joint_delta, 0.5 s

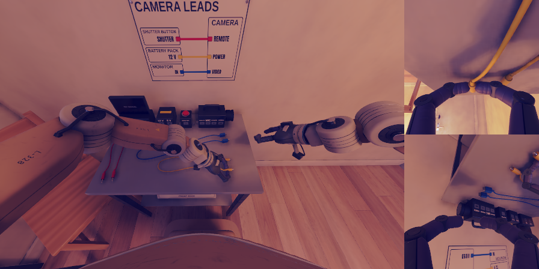R joints 58 61 -55 128 -60 -30 17, 450 -236 154, 61 36 -71, -51 86 0, 24, tips 0 -20 130, 0 20 131. L joints 80 0 -116 82 -22 -5 -8, 360 -116 10, 5 -64 -76, 100 8 0, 6, tips 0 13 129, 0 -10 131. Torso joints 429. Base. Head 0 50. Camera 105 -3 564, 64 0 -77, 0 -100 0

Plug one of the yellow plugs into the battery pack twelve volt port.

R498500500499502499498501t500499499i500500500 L540629526661471352633494t500491495i500515491 T501 B500500500
